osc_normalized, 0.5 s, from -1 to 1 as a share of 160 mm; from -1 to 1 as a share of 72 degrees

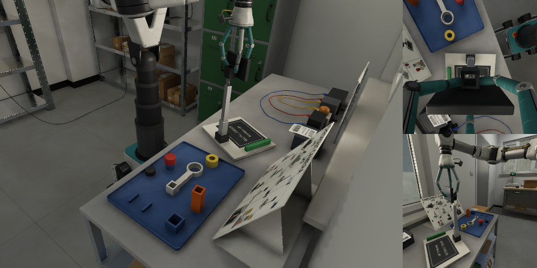R 516 -9 1079, 0 0 -100, -65 76 0, 33, tips 0 -22 199, 21 12 199, -20 12 198. Base. Camera 995 -804 1407, -50 65 -56, 77 64 6

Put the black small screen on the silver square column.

[-0.049, -0.012, -0.173, 0.027, -0.076, -0.011, 0.79, 0.000, 0.000, 0.000, 0.000, 0.000, 0.000, 0.000, 0.000, 0.000, 0.000, 0.000, 0.000]
